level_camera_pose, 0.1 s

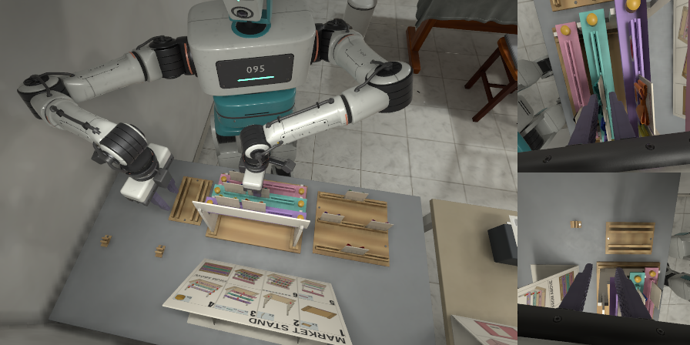R -255 659 274, -1 100 1, 31 0 95, 40. L -19 757 341, 0 100 0, -19 0 -98, 20. Base. Camera 1730, -2 88 47, 100 2 0
R436665319499600501531500595040 L495689335500600500481500402020 B500500500

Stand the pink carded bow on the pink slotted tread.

hold
